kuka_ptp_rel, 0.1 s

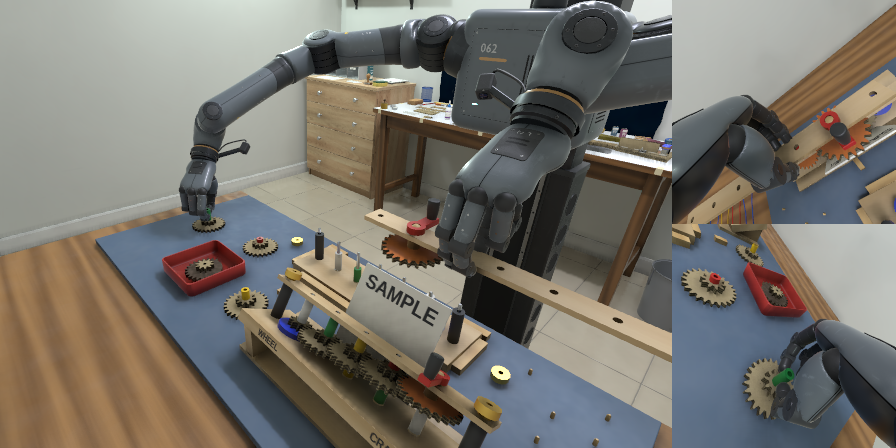R joints 48 77 -69 68 136 -40 -65, 600 -463 836, 6 4 -100, 76 64 7, 5, tips 17 28 108, 25 56 109, 6 44 72, -13 41 64. L joints 80 81 -83 122 59 -59 71, 602 199 1046, 0 -1 -100, -100 0 0, 24, tips 17 -27 123, 25 -68 125, 6 -68 125, -14 -43 56. Torso joints 673. Camera 958 362 1260, -62 -64 -45, -73 68 3

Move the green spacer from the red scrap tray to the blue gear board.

R: GRIP(10.6)
R: SET_thumb({thumb_x 0.0, thumb_y -2.8, thumb_z 0.2})
R: SET_index({index_x 0.6, index_y 4.7, index_z 0.3})
R: SET_middle({middle_x 0.0, middle_y 0.0, middle_z 1.0})
L: GRIP(9.5)
